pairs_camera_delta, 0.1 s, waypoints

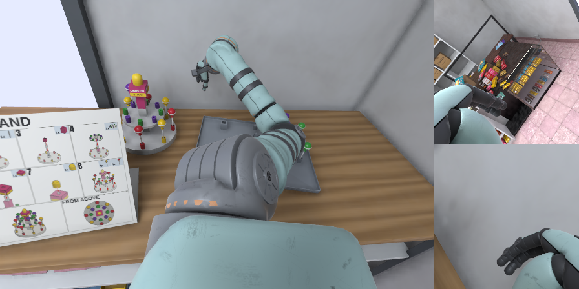R -53 -219 767, -13 57 81, -35 -79 50, 34, tips 13 16 105, 21 63 106, 6 62 106. L -413 289 -193, -9 72 69, 99 13 0, 81, tips 13 10 103, 18 -89 104, 3 -90 105. Base. Head -85 44. Camera 564, 9 -72 -69

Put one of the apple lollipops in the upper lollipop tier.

R: position x=+97 y=+27 z=+11 rotation rx=+3.5 ry=-6.4 rz=-3.3 grip=-1 thumb thumb_x=+0 thumb_y=+0 thumb_z=+0 index index_x=+0 index_y=+0 index_z=+0 middle middle_x=+0 middle_y=-1 middle_z=+0 | L: position x=+0 y=+0 z=+0 rotation rx=+0.1 ry=+0.2 rz=-0.2 | base forward=+0 left=+0 turn_left=+0.0 | head pan=+0.5 tilt=-0.1
